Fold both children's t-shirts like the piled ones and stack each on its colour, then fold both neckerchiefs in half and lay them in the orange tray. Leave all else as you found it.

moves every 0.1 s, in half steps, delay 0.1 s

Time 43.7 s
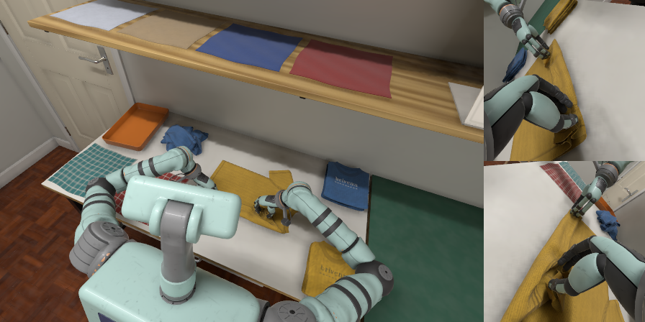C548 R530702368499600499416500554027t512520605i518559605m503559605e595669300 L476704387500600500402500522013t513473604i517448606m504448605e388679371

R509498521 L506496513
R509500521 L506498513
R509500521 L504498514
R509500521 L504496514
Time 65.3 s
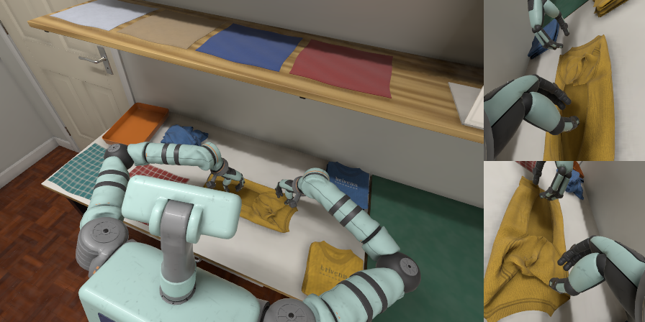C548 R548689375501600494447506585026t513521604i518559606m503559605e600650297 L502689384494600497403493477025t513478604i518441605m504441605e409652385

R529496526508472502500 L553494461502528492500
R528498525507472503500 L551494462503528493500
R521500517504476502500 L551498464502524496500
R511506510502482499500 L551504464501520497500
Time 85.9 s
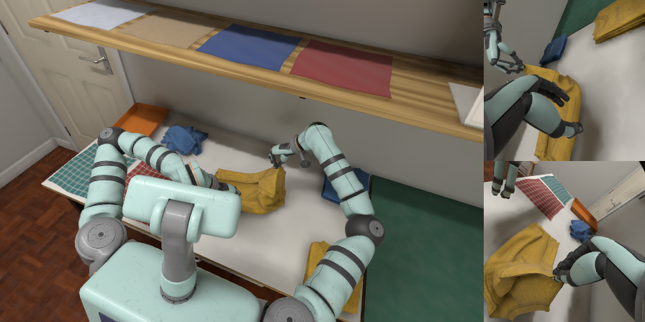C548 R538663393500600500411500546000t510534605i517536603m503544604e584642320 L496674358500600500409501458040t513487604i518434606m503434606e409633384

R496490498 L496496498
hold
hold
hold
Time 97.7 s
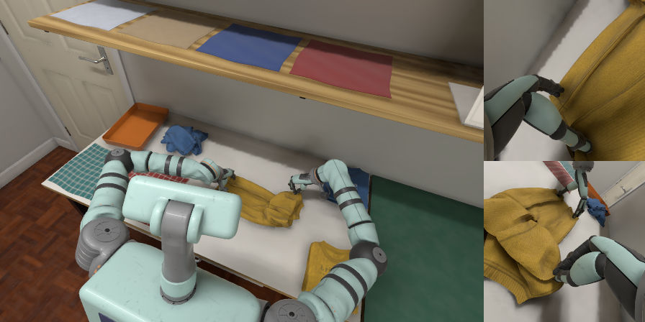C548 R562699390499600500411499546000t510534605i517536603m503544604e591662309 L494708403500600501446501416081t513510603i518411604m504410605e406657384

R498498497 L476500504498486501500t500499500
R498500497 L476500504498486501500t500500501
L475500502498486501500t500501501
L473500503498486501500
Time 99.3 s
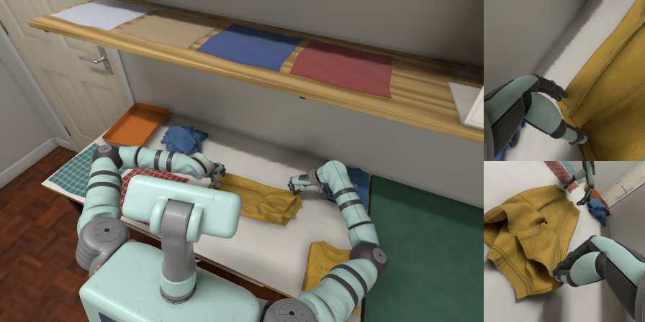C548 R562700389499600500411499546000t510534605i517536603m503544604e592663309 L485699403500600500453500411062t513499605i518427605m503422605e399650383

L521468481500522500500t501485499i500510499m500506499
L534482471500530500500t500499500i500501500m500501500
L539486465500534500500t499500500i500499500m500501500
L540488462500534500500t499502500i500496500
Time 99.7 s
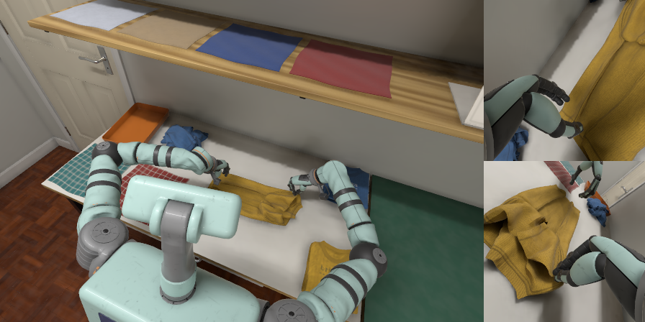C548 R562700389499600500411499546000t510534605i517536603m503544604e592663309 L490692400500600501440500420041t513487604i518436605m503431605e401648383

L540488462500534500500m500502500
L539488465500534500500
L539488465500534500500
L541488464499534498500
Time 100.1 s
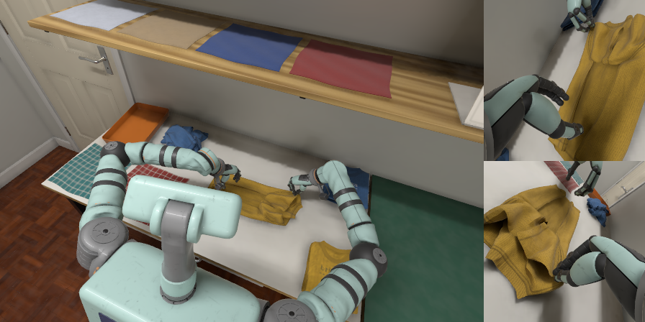C548 R562700389499600500411499546000t510534605i517536603m503544604e592663309 L499690392500600501421500439044t512489605i518432605m503432605e406649385

L541488464497536499500
L538488463500536500500
L538488463500534500500
L539488465500534500500
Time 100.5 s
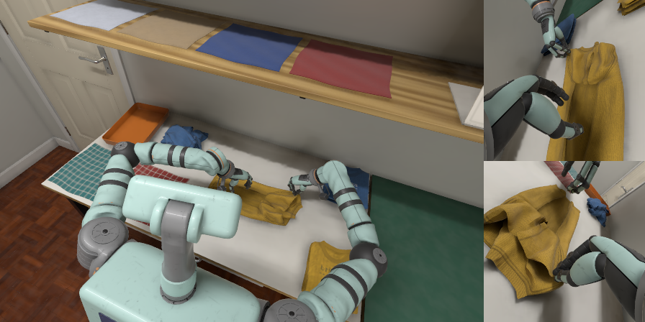C548 R562700389499600500411499546000t510534605i517536603m503544604e592663309 L508688384499600501407500463044t512489605i518432605m503432605e413650386

L539488465499534498500
L541488464499534498500
L545496466500530500500
L550504470500528500500
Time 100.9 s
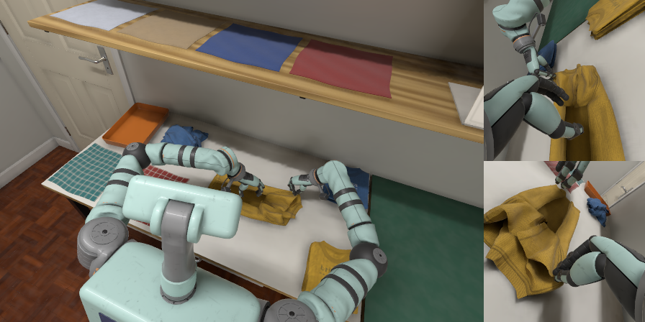C548 R562700389499600500411499546000t510534605i517536603m503544604e592663309 L519686375500600500400500492044t512489604i518432605m503432605e426652387

L552506471500526500500
L551504469500526500500
L551504469501526497500
L551506469501526497500
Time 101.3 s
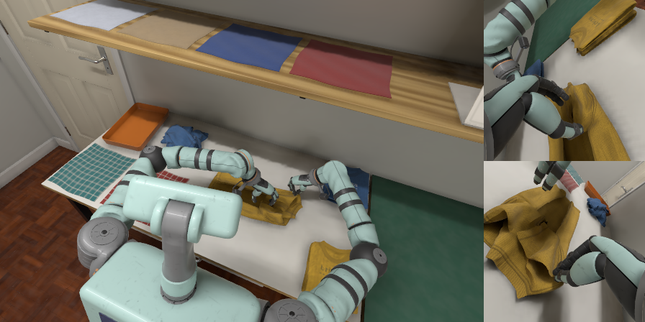C548 R562700389499600500411499546000t510534605i517536603m503544604e592663309 L530688370499600500401499510044t512489604i518432605m503432605e436654385

L552506471500526500500
L548506471500524500500
L528502481501516497500
hold
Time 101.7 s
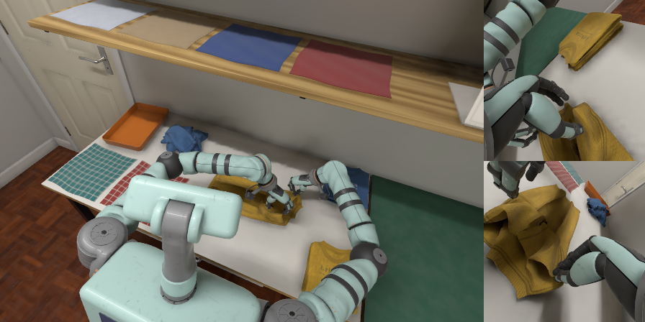C548 R562700389499600500411499546000t510534605i517536603m503544604e592663309 L542690363499600500405499530044t512489604i518432605m503432605e449656381

hold
hold
hold
hold
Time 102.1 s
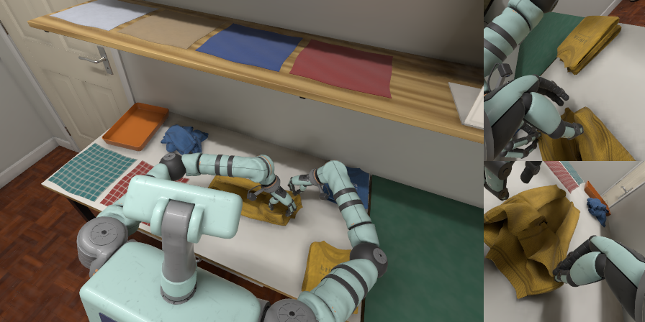C548 R562700389499600500411499546000t510534605i517536603m503544604e592663309 L543690363500600500405500532044t512489604i518432605m503432605e450657381

hold
L496496501
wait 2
L497498499
hold
R499500498 L500506500
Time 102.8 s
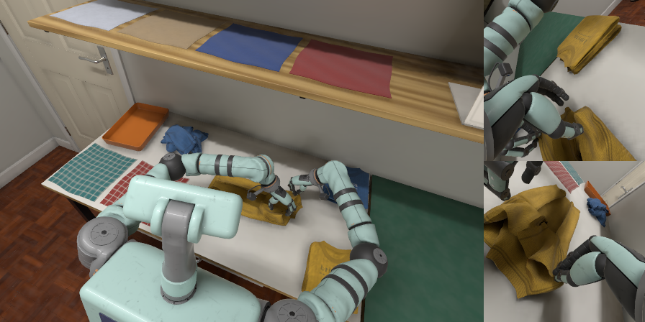C548 R562700389499600500411499546000t510534605i517536603m503544604e592663309 L543690363500600500405500532044t512489604i518432605m503432605e450657381

R499506498 L502522503500502500500
R498510501 L503532505500504500500
R498512501 L504536507500504500500
R497510499 L503532505500504500500
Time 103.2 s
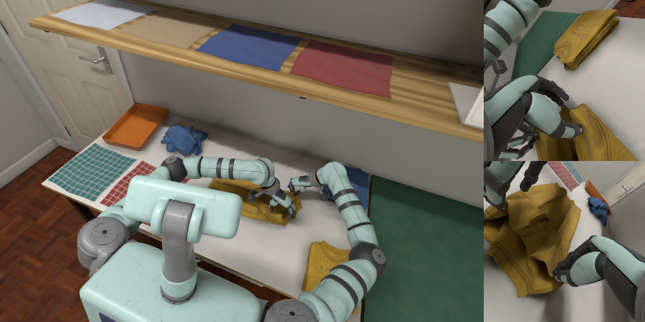C548 R562702390499600500411499546000t510534605i517536603m503544604e591664309 L544696364500600500406500534044t512489604i518432605m503432605e450660380

R497506499 L498526501
R497506499 L496520498
R499506498 L496518498
R499508498 L497518499
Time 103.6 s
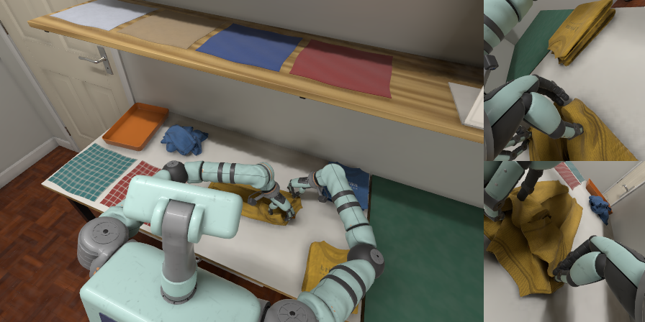C548 R562705390499600500411499546000t510534605i517536603m503544604e591665309 L544702365500600500406500535044t512489604i518432605m503432605e451664379

R497508499 L497518499
R497506499e496498505 L497516499
R496504498 L497512499
R498504497 L498508497
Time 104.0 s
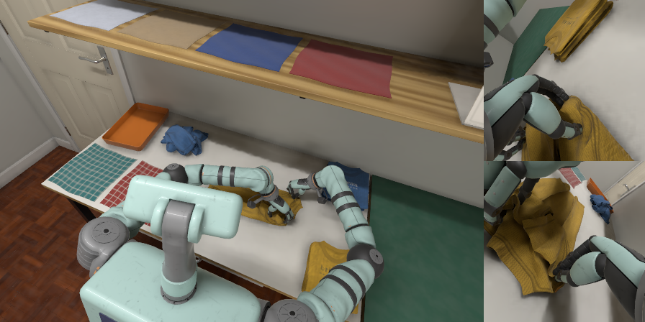C548 R563707390499600500411499546000t510534605i517536603m503544604e591666309 L544707365500600500406500535044t512489604i518432605m503432605e450667379

R499506498 L498506497
R497504499 L497506499
Lt501500500
Lt501501500
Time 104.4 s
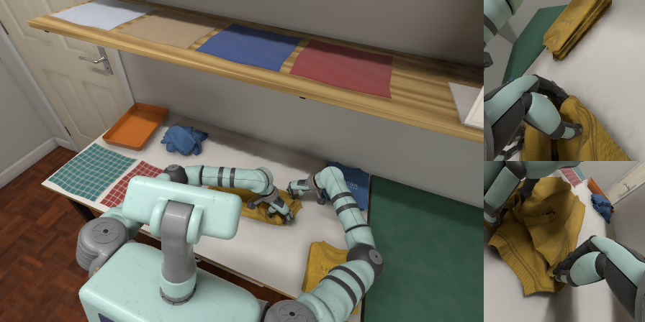C548 R562708390499600500411499546000t510534605i517536603m503544604e590666309 L544708365499600500406499535044t512489604i518432605m503432605e451668378

hold
Lt502501500
L496504493
L493504486t502501501
L490502480
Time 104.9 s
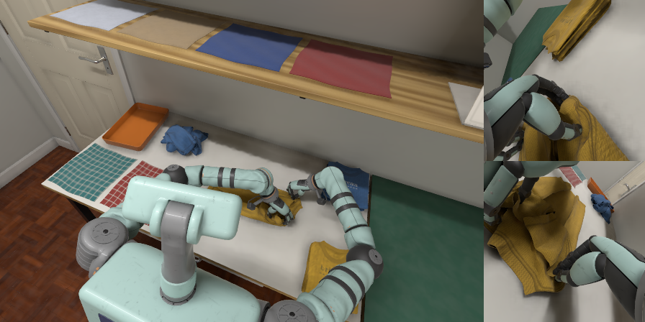C548 R562708390499600500411499546000t510534605i517536603m503544604e590666309 L544708364499600500406499535044t511489604i518432605m503432605e451668378

L487502477
L487504477t504500501
L487504477
L490504478t505499500
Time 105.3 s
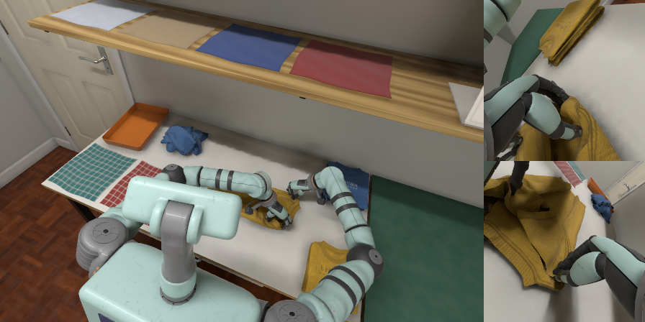C548 R562708390499600500411499546000t510534605i517536603m503544604e590666309 L542708360499600501406499535045t510490605i518432605m503432605e449668379

L489504476t506499500
L489504476
L487504477t506499500
L487504477t507499500
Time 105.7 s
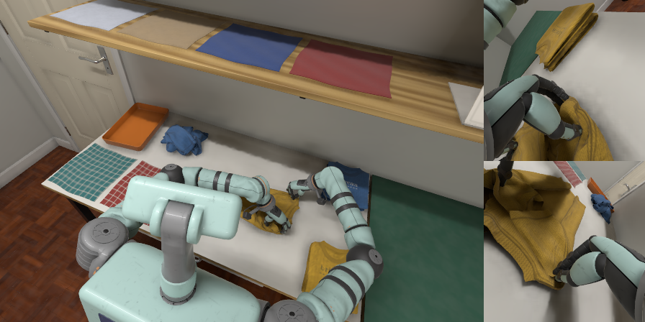C548 R562708390499600500411499546000t510534605i517536603m503544604e590666309 L540708355499600501406499535044t511489604i518432605m503432605e448668379

L489502476
L491500482
L493500490
hold
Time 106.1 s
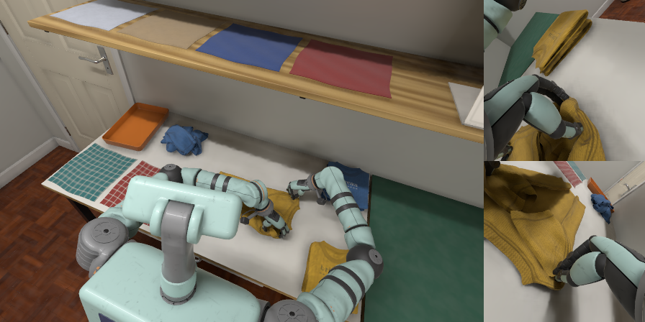C548 R562708390499600500411499546000t510534605i517536603m503544604e590666309 L538708351499600501406499535043t514488604i518432605m503432605e447669379

hold
L496498498t503500501
R499500498 L498484497
L499468498
L497460499t499501500
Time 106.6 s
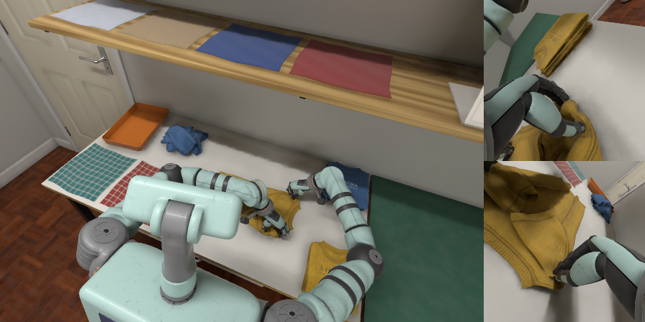C548 R563708390499600500411499546000t510534605i517536603m503544604e590666309 L538705351499600500406499535043t516488605i518432605m503432605e447667380

L497460499500498500500t497501499
L494470502500484500500
L489478505500470500500
L484482505500466500500t499500500
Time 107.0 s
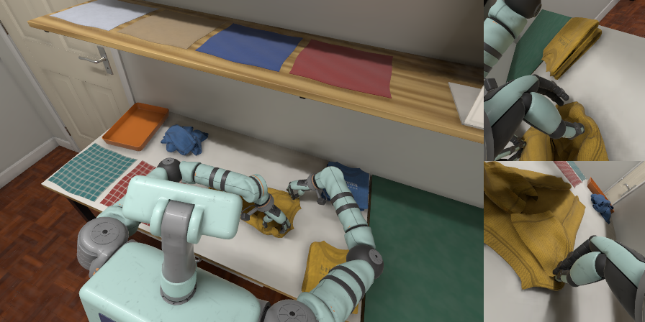C548 R563708390499600500411499546000t510534605i517536603m503544604e590666309 L538699351500600500404499527044t514489604i518432605m503432605e447663381

L484482505500464500500
L486482504500464500500
L486484504500464500500
L484484505500464500500
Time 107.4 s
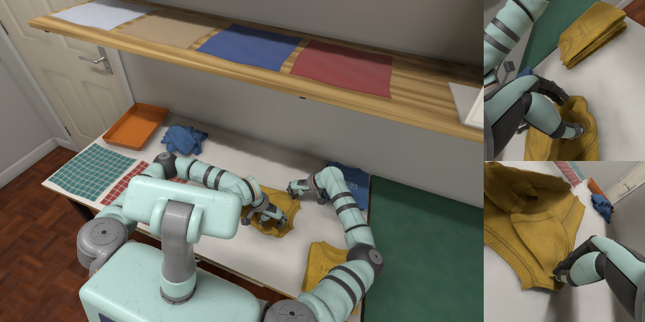C548 R563708390499600500411499546000t510534605i517536603m503544605e590666309 L535695352500600500400500500044t513489604i518432605m503432605e444658383

L486482504500464500500
L486482504500464500500
L486484504500464500500
L487482506502464499500
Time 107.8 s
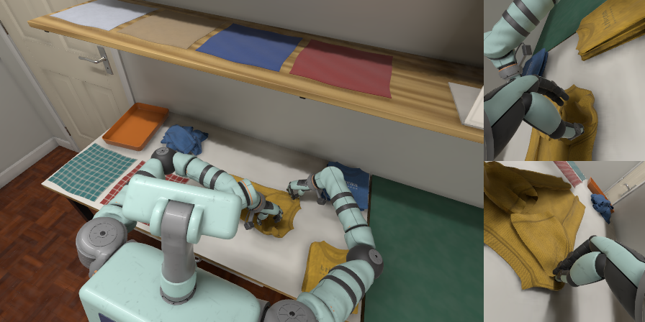C548 R563708390499600500411499546000t510534605i517536603m503544604e590666309 L532692354500600500404500472044t513489604i518432605m503432605e444652383

L487482506500468500500
L491488504500480500500
hold
hold
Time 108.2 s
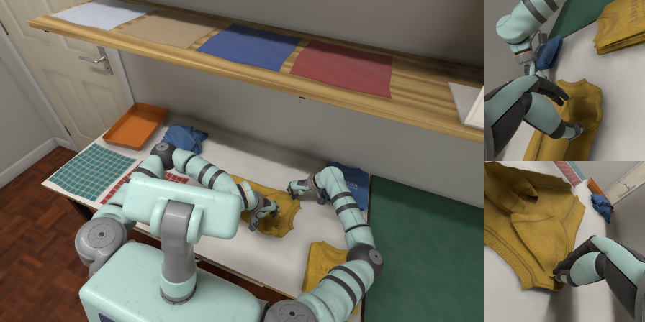C548 R562708390499600500411499546000t510534605i517536603m503544604e590666309 L530690355500600500411500454044t513489604i518432605m503432605e445647383

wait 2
L500502507500514500500t499505500i500495500m500494500
L503506515500528500500t499510500i500490500m500489500
L505508518500532500500
L503508519500534500500t500506500
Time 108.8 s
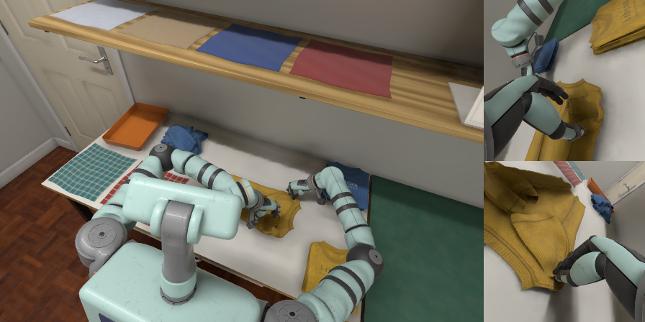C548 R563708390499600500411499546000t510534605i517536603m503544604e590666309 L530691357500600500407500464054t513494605i518427605m503427605e443649384

L503506519500534500500
L505506518500532500500
L505506518500532500500
L505506518500534500500
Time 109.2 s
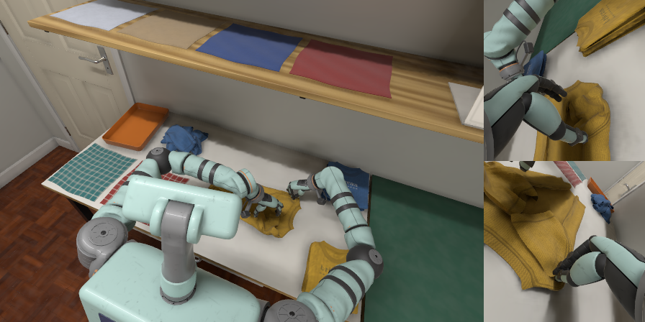C548 R563708390499600500411499546000t509534605i517536603m503544604e590666309 L532693362499600500400499492065t513500605i518422605m503422605e439655385

L503508519500534500500
L503506519499532498500
L504508517499532498500
L504508517502530499500
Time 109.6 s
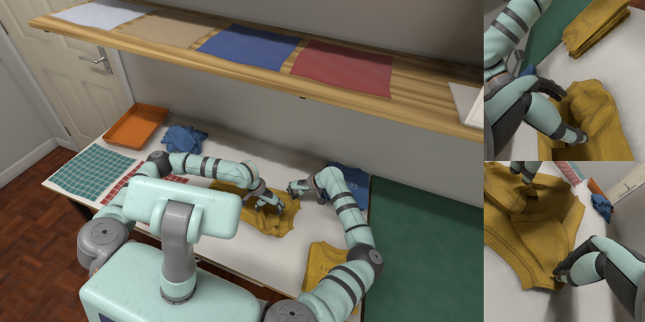C548 R563708390499600500411499546000t509534604i517536603m503544604e590666309 L533695366500600500401500514065t513500605i518422605m503422605e439658384

L500512512503518501500
L499518503501506502500
L500520500
L498520501
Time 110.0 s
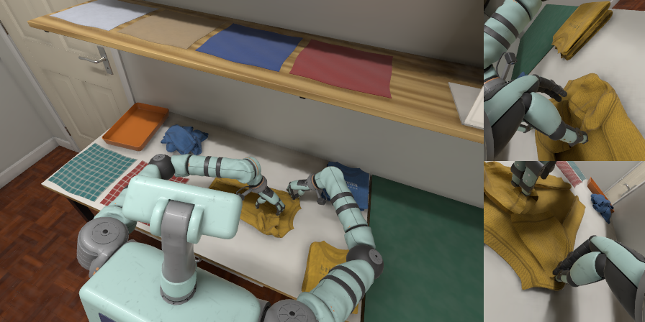C548 R563708390499600500411499546000t509534604i517536603m503544604e590666309 L534698368499600500404499528065t513500605i518422605m503422605e440661383

L498520501
L498518501
L497514499
L499510498
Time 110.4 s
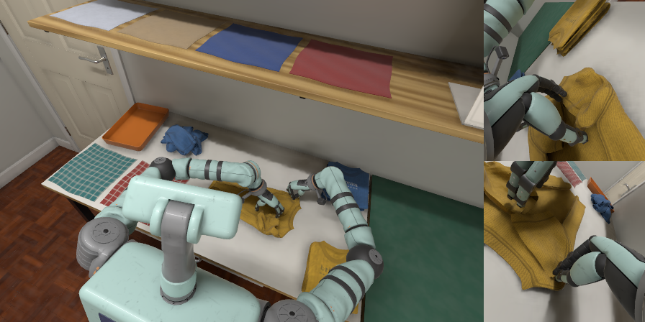C548 R563708390499600500411499546000t509534604i517536603m503544604e590666309 L534704369499600500404499528065t513500605i518422605m503422605e440665383

L499508498
L497508499
L497508499
L499506498
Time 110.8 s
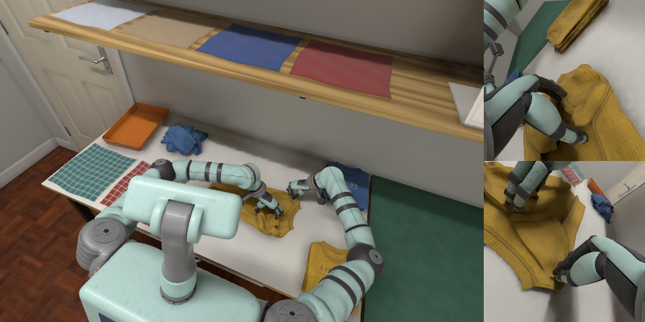C548 R563708390499600500411499546000t509534604i517536603m503544604e590666309 L534706369499600500404499528065t513500605i518422605m503422605e440666382

L499502498
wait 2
Lt500499500i500502500m500501500
Lt500495500i500506500m500505500
Li500506500
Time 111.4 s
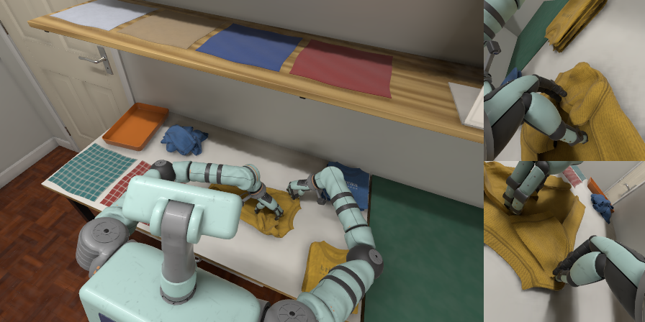C548 R563708390499600500411499546000t509534604i517536603m503544604e590666309 L534707369499600500404499528064t513499605i518424605m503422605e440667382

Lt500495500i500506500m500505500
Lt500495500i500506500m500505500
Li500506500m500505500
Lt500496500i500505500m500505500
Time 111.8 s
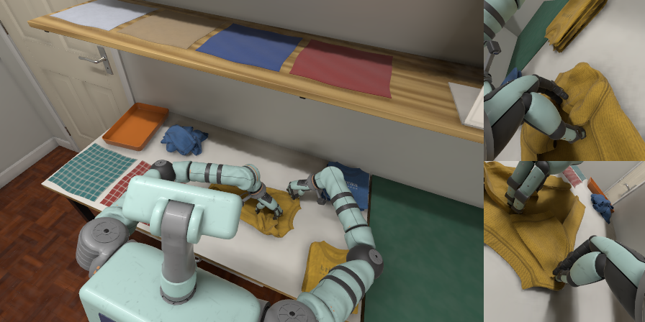C548 R563708390499600500411499546000t509534604i517536603m503544604e590666309 L534707369499600500404499528052t513494605i518431605m503428605e440667382

Lt500496500i500505500m500505500
Lt500496500i500505500m500505500
Lt500496500i500505500m500505500
Lt500496500i500504500m500505500
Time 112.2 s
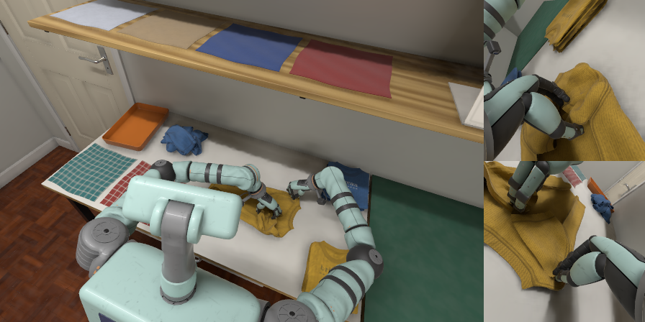C548 R563708390499600500411499546000t509534604i517536603m503544604e590666309 L534707369499600500404499528041t513489605i518437605m503434605e440667382

Lt500496500i500504500m500505500
Lt500496500i500504500m500505500
Lt500495500i500504500m500505500
Lt500495500i500504500m500505500
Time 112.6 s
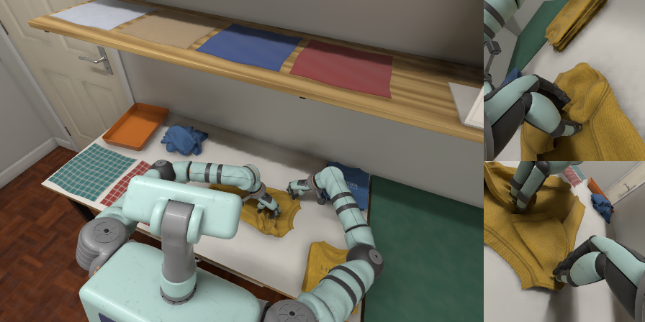C548 R563708390499600500411499546000t509534604i517536603m503544604e590666309 L534707369499600500404499528031t513485605i518442605m503440605e440667382

Lt500495500i500504500m500505500
Lt500495500i500505500m500505500
Lt500495500i500505500m500505500
Lt500495500i500505500m500505500
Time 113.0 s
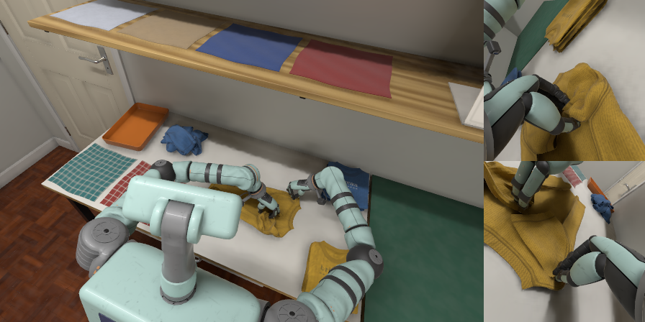C548 R563708390499600500411499546000t509534604i517536603m503544604e590666309 L534707369499600500404499528020t513479605i518447605m503446605e440667382

Lt500495500i500505500m500505500
Lt500495500i500505500m500505500
Lt500495500i500505500m500505500
Lt500494500i500506500m500505500
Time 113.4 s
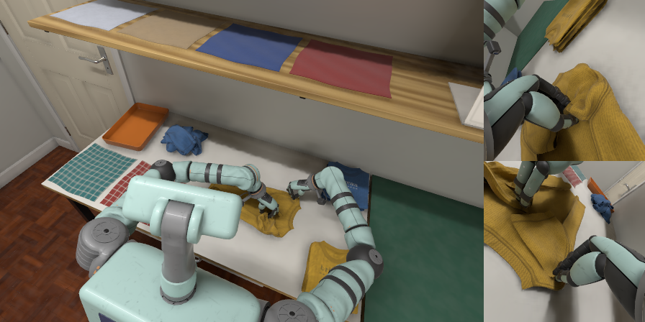C548 R563708390499600500411499546000t509534604i517536603m503544604e590666309 L534707369499600500404499528008t513473605i518453606m503452605e440667382

Lt500494500i500506499m500506500
Lt500494499i500506498m500506499
Lt500492499i500506498m500506499
Lt501485495i498509497m500505497
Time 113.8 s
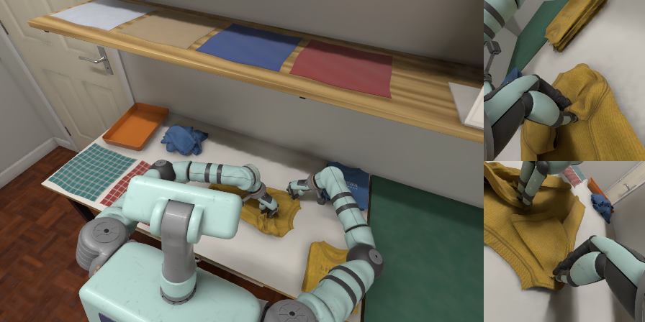C548 R563708390499600500411499546000t509534604i517536603m503544604e590666309 L534707369499600500404499528001t513471606i519457606m503458606e440667382

Lt503470486i497519491m501510494
Lt506458474i496528483m502515490
Lt506457473i497529482
hold
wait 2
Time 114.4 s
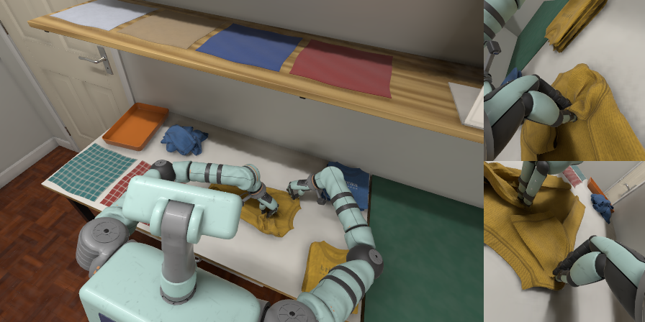C548 R563708390499600500411499546000t509534604i517536603m503544604e590666309 L534707369499600500404499528000t513469605i518457606m503458606e440667382

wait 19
L500490500
L501480502
L499476503
L499478503
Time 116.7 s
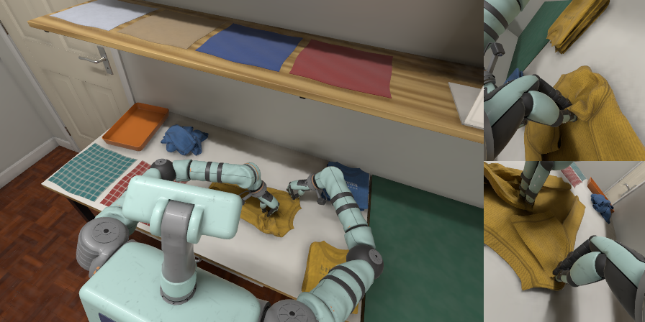C548 R563708390499600500411499546000t509534604i517536603m503544604e590666309 L534705369499600500404499528000t513469605i518457606m503458606e440666382

L501478504
L502478503
L504484507
L505488511
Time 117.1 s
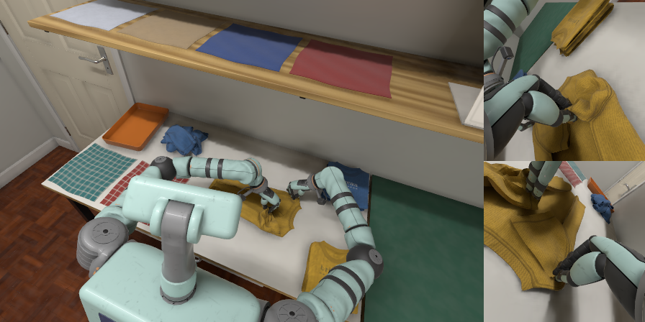C548 R563708390499600500411499546000t509534604i517536603m503544604e590666309 L535700370499600500404499528000t513469605i518457606m503458606e441663383

L506490513
L507490514
L507490514
L506490513
